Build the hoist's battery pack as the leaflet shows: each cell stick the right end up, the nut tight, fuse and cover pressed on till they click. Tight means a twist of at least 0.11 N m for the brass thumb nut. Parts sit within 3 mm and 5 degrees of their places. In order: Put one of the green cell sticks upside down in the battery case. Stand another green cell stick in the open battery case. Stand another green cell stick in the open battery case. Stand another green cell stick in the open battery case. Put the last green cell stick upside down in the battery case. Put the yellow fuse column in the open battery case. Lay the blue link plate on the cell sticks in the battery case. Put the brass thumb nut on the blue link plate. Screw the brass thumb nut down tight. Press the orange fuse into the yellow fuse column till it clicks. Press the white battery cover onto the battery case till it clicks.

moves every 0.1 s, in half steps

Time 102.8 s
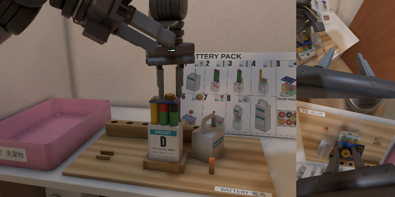C516 R512545410500600500401500484033e563452390 L506509364583550522538478410060e395520367

R498500501500404500500
R500500500500378500500e496484506
R499500498500374500500 Le499498503
R499500498500372500500
R500498500500372500500
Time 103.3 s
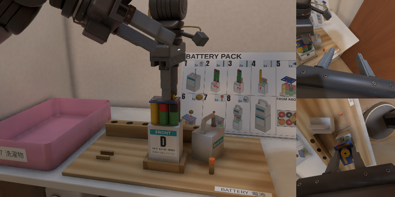C516 R511545410500600500466500406033e562449391 L506509364583550522538478410060e395520367

R500500500500374500500
R500500500500374500500
R500500500500372500500e494482507
R500500500500372500500
R500498500500374500500
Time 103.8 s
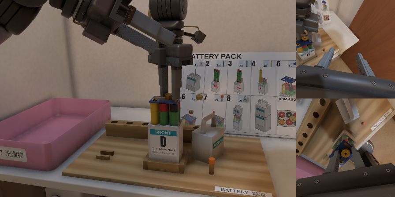C516 R511545410500600500569500428033e561446392 L506509364583550522538478410060e395520367

R499498498500374500500
R499500498501372502500e495484504
R500500500501372502500
R501500502500372500500
R500500500500374500500
